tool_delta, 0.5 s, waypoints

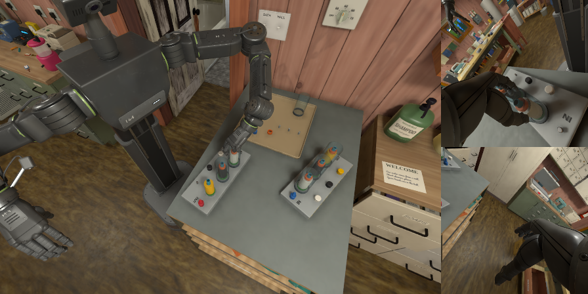R -402 477 111, 0 100 0, 75 0 -67, 81, tips 13 -10 103, 18 89 104, 3 90 105, -11 90 102, -24 88 86. L 28 652 455, 0 100 0, 85 -1 53, 48, tips 14 -8 105, 21 -69 105, 6 -70 105, -8 -34 49, -18 -33 44. Base. Camera 1651, -3 81 58, 100 4 0

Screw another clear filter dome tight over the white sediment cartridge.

R500500500t500500500 L500500502501500575486t504453483i497526494m499525492r500499499l500498498 B500500500
